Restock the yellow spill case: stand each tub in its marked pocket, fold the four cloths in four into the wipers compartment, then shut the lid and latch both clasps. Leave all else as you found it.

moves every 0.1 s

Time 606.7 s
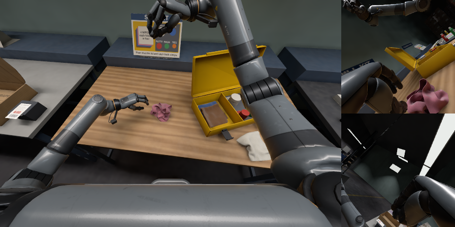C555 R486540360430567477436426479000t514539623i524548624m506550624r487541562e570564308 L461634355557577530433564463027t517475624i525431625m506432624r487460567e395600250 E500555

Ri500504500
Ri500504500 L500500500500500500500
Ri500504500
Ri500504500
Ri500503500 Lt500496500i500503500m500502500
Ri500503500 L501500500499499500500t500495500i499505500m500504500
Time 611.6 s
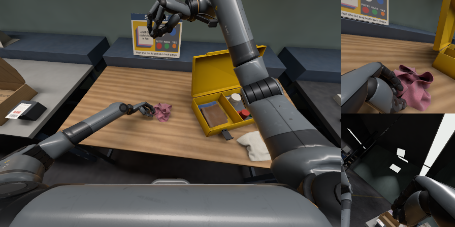C555 R486539360430567477436426479000t514538623i524548624m506550624r487541562e570564308 L470655355572567480478494403016t517469624i525437624m506437625r487460567e394592265 E500555

Ri500504500 L505504500
Ri500504500 L506502501
Ri500504500 L506502500
Ri500504500 L506501499
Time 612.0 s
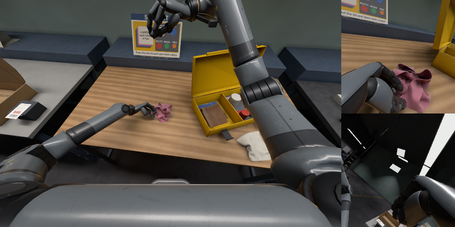C555 R486539360430567477436426479000t514538623i524548624m506550624r487541562e570564308 L473657355572567480478494403016t517469624i525437624m506437625r487460567e395593265 E500555

Ri500504500 L506501499
Ri500504500 L506500498
Ri500504500 L506500498
Ri500504500 L506500497
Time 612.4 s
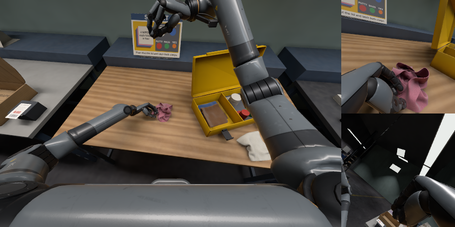C555 R486539360430567477436426479000t514538623i524548624m506550624r487541562e570564308 L475657354572567480478494403016t517469624i525437624m506437625r487460567e396593266 E500555

Ri500504500 L506500497
Ri500504500
Ri500504500 L502500499
Ri500504500
